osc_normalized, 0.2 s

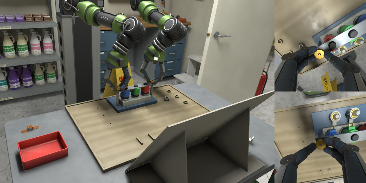R 615 -89 116, 0 6 -100, 6 100 6, 15, tips 0 -17 145, 12 16 147, -12 14 146. L 613 83 117, 0 1 -100, -61 -79 -1, 15, tips 0 17 145, 12 -15 146, -12 -16 146. Base. Camera 1354 -479 523, -74 49 -45, 52 85 7

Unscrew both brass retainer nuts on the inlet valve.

[0.006, 0.001, 0.002, -0.003, -0.006, 0.594, 0.99, 0.000, 0.000, 0.000, 0.000, 0.000, 0.000, 0.000, 0.000, 0.000, 0.000, 0.000, 0.000, -0.001, 0.001, 0.646, 1.00, 0.000, -0.016, -0.004, 0.000, 0.000, 0.000, 0.000, 0.007, -0.001, 0.000, 0.000, 0.000]
